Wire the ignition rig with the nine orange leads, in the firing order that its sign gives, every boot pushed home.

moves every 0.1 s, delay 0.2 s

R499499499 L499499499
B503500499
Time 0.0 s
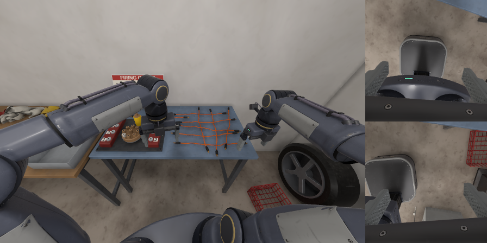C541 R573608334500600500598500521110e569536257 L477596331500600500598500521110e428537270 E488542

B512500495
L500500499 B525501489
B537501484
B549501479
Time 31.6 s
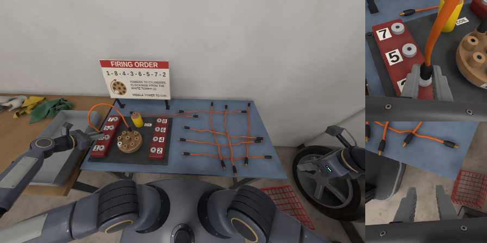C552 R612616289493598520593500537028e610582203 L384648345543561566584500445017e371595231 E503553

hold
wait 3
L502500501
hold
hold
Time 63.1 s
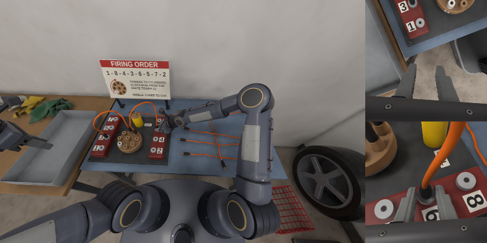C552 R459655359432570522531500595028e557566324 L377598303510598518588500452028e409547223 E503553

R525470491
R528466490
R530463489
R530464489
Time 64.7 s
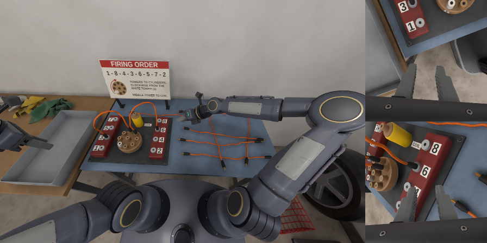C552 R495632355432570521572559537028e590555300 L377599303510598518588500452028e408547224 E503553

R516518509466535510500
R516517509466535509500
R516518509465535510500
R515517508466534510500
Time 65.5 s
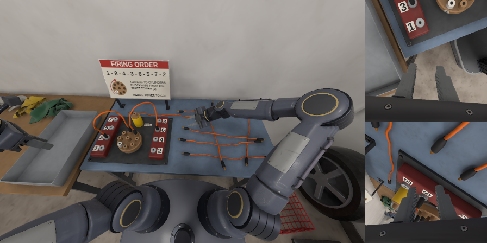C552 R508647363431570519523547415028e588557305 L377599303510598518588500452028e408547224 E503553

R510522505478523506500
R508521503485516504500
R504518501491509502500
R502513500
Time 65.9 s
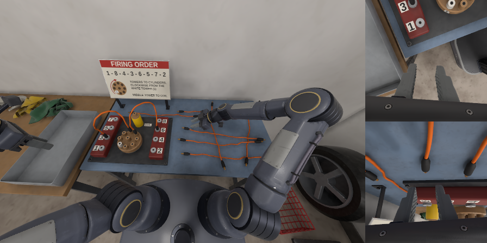C552 R513656366431570519481508402028e585560309 L377599303510598518588500452028e408547223 E503553

R500506499
R501501499
hold
hold
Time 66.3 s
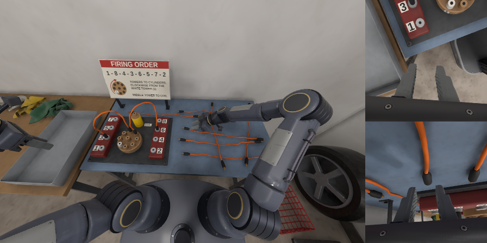C552 R514662367432571519473500404028e586563312 L377599303510598518588500452028e408547223 E503553

R493505501500499502500e505511506
R485511502501499503500e505520512
R480518503501498504500e503527517
R478520503501498504500e499527518
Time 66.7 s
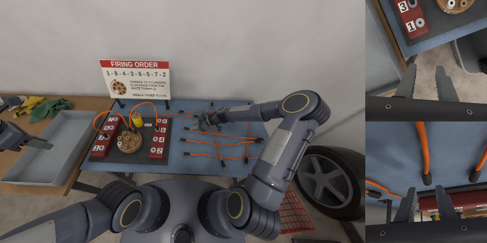C552 R512663367430569518474500403028e586565313 L377599303510598518588500452028e408547224 E503553

R484517503
R491511501
hold
R500501499
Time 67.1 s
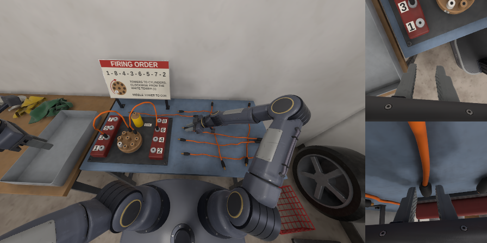C552 R504670369427566517476500403028e586575320 L377598303510598518588500452028e408547223 E503553

hold
hold
R501499499500500500472
hold
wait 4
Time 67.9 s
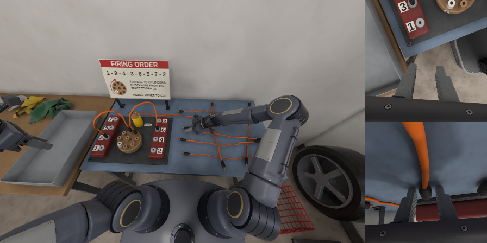C552 R504671369427567517476500403028e586576321 L377598303510598518588500452028e408547223 E503553

hold
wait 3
R500495499
R501489499500500498500
R502482497499499493500
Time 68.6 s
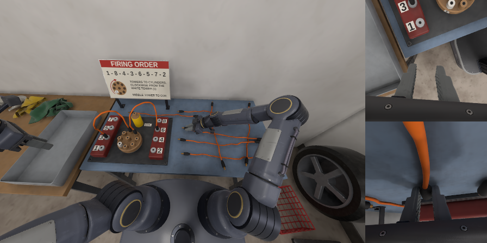C552 R504671369427567517476500403016e586576321 L377598303510598518588500452028e408547223 E503553

R502478495497498488500
R503473492496497481500
R506471491495496475500
R508470490495496471500
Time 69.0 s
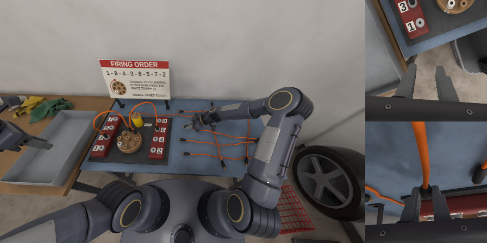C552 R505664368436575514478500402016e578565318 L377598303509598518588500452028e408547223 E503553

R509470490494496468500
R510470490494496466500
R511469490495495466500
R511469490496495466500
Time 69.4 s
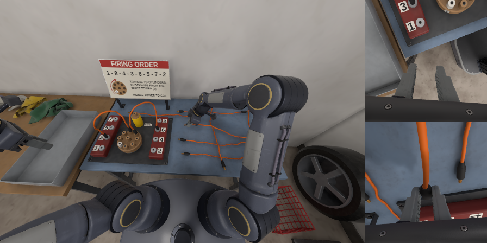C552 R508652364470595505484500401016e552547307 L377598303509598518588500452028e409547224 E503553

R511468490497496467500
R511467490497496466500
R511466490497495466500
R509466489498495466500
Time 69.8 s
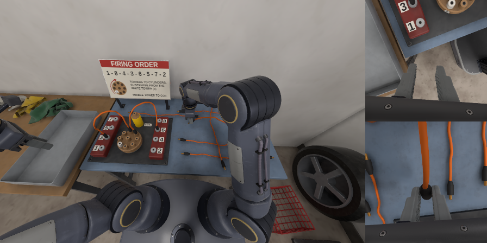C552 R512639360516599499490501401016e531543298 L377598303509598518588500452028e409547224 E503553

R506467487498494468500
R500472480499491474500e473503482
R493479471500488480500e481496474
R483486460501484487500e489489463
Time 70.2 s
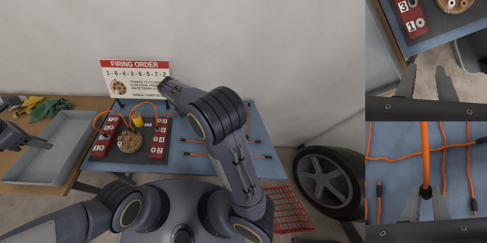C552 R515625356558582499498500400016e515546292 L377598303510598518588500452028e409547224 E503553

R475492452501481493500
R470496446500478497500
R468499444500477499500
R466500446500478500500
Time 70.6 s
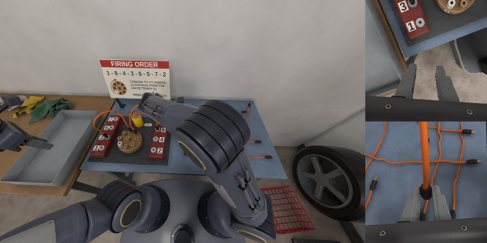C552 R506620339568571517523501403016e510542278 L377599303510598518588500452028e409547224 E503553

R464500449499478500500
R457500460499477500500
R452499475499477500500
R442499491500477500500
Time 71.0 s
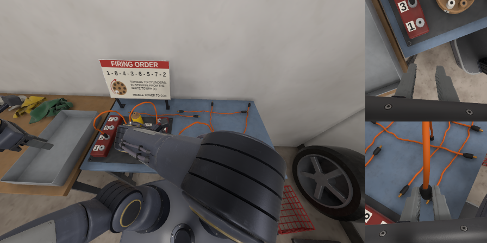C552 R491620317560571538553500415016e512537261 L377598303510598518588500452028e409547224 E503553

R436499504500477501500
R433499512500477501500
R431498515500477500500
R430498516500477500500
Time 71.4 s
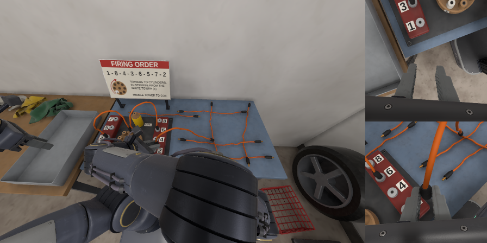C552 R467620315544571555578500437016e506540256 L377598303510598518588500452028e409547224 E503553

R430499516500477501500
R430499517501477501500
R433500518501477501500
R441505521500480500500
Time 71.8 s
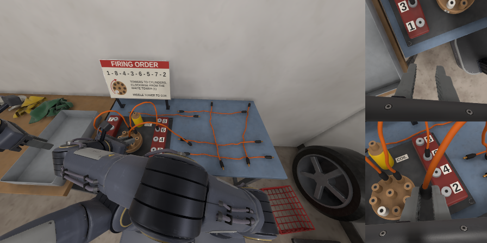C552 R438619321524571566594500465016e495548259 L377598303509598518588500452028e409547224 E503553

R454511524500484500500
R470520529500489501500
R484526533501493501500
R495531536
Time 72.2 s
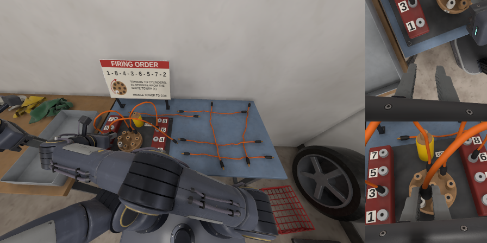C552 R415623329507571570600499490016e485560265 L377598303509598518588500452028e409547224 E503553

R501532534
R503528530
R503522524
R502514515
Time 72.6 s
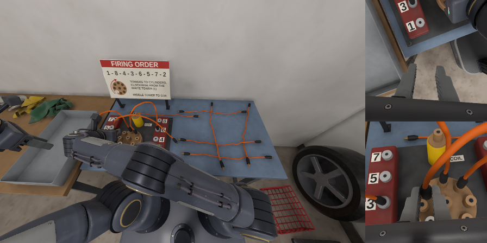C552 R412635343504571570600500494016e480568273 L377598303510598518588500452028e409547224 E503553

R502508508
hold
hold
hold
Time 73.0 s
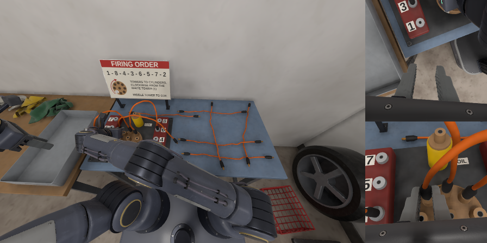C552 R413641348504571570600500494016e479573277 L377598303510598518588500452028e409547224 E503553

R501502499
R502505499
R502507499501499500500
R501507499
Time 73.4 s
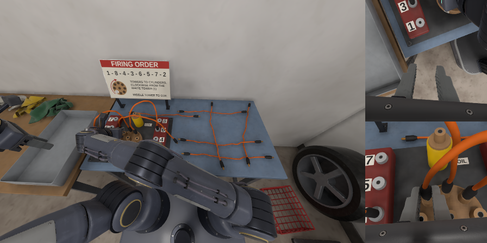C552 R413642348504571570600500494016e479573278 L377598303510598518588500452028e409547224 E503553

R501509499500500500500
R501510500
R501508500499500500500
hold
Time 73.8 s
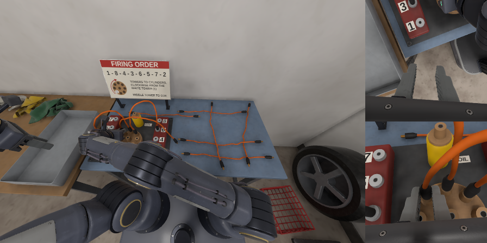C552 R413645348503570571600500495016e478574277 L377598303510598518588500452028e409547224 E503553

hold
hold
R501510500498500500500
R501514500497500500500
R501518500
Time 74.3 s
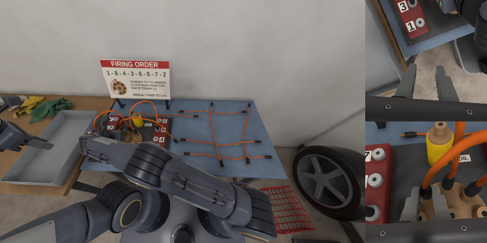C552 R413646348503570571600500495016e478575277 L377598303510598518588500452028e409547224 E503553

R501521500497500500500
R501521500496500500500
R501517500
R501509500498500500500
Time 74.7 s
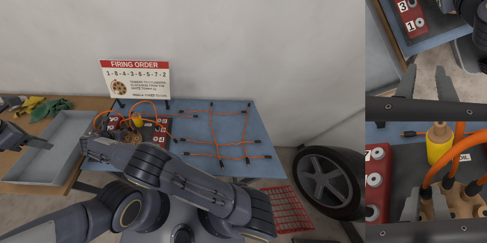C552 R412647349504570571600500495016e476577278 L377598303509598518588500452028e408547224 E503553

R501502499499499500500
R501499499500499500500
R501497499
R501496499
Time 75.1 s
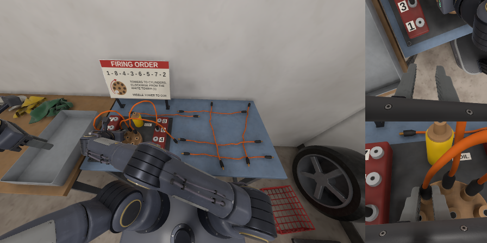C552 R413647349504570571600500494016e477576277 L377599303510598518588500452028e409547224 E503553

hold
R501496499501500500500
hold
hold
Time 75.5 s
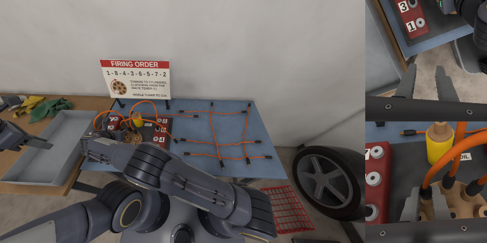C552 R413647348503570571600500495016e478576277 L377598303510598518588500452028e409547223 E503553

R501498499500500500512
R501499499
hold
hold
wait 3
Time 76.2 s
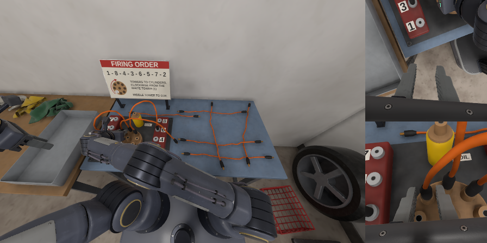C552 R413647348503570571600500495028e477576277 L377598303510598518588500452028e409547224 E503553

hold
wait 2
R501496496
R501491492
R500482486e504489495
